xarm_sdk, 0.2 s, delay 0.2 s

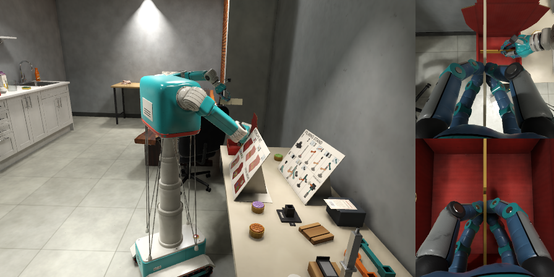R 560 8 60, 32 56 -76, 35 -82 -46, 0, tips 0 -7 122, 7 0 123, 0 7 122, -8 0 123. L 508 136 371, 55 -32 -77, 12 -88 45, 0, tips 0 7 122, 7 0 122, 0 -7 123, -8 0 122. Base. Camera -519 -1413 700, 46 83 -32, 88 -48 3
right.set_servo_cartesian([560.1, 8.3, 59.8, -149.1, -27.0, 7.9])
right.set_gripper_position(2)
right.move_thumb(0.0, -6.8, 122.4)
right.move_index(7.0, 0.0, 123.1)
right.move_middle(0.0, 6.9, 122.2)
right.move_ring(-7.9, 0.0, 122.6)
left.set_servo_cartesian([507.6, 136.4, 371.2, 149.6, -26.8, 22.4])
left.set_gripper_position(1)
left.move_thumb(0.0, 6.9, 122.2)
left.move_index(7.3, 0.0, 122.0)
left.move_middle(0.0, -6.7, 122.8)
left.move_ring(-8.0, 0.0, 122.0)
base.move(0.0, 0.0, 0.0)

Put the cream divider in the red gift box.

right.set_servo_cartesian([560.3, 7.8, 37.4, -149.1, -27.1, 7.9])
right.set_gripper_position(0)
right.move_thumb(0.0, 17.8, 103.3)
right.move_index(-23.9, -6.0, 98.1)
right.move_middle(0.0, -25.1, 91.7)
right.move_ring(25.1, -5.5, 94.6)
left.set_servo_cartesian([507.5, 136.4, 371.3, 149.6, -26.8, 22.4])
left.set_gripper_position(0)
left.move_thumb(-1.0, -15.1, 106.1)
left.move_index(-22.7, -1.0, 97.0)
left.move_middle(-2.0, 27.3, 90.8)
left.move_ring(25.0, -1.0, 92.0)
base.move(-0.1, 0.0, 0.0)
